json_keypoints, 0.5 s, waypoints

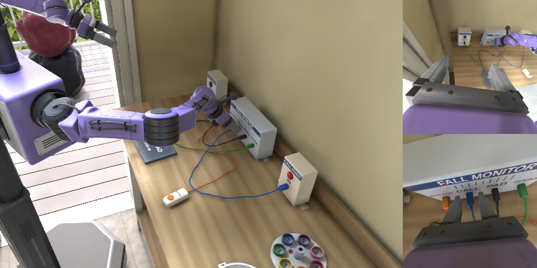R 627 -450 63, 60 -30 -75, -44 -90 1, 40. L 447 30 341, 64 -58 -50, -67 -74 0, 94. Camera -265 -1040 852, 60 51 -62, 66 -75 2
{"right": {"points": [555.7, -414.9, 152.3, 640.3, -423.4, 62.6, 614.3, -477.3, 63.0]}, "left": {"points": [369.8, 99.8, 400.5, 408.9, -12.2, 340.7, 485.2, 72.5, 340.6]}}

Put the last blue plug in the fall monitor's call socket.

{"right": {"points": [461.2, -395.9, 237.7, 547.8, -401.6, 149.6, 523.7, -456.3, 149.7]}, "left": {"points": [369.7, 99.8, 400.6, 408.9, -12.2, 340.8, 485.1, 72.6, 340.7]}}
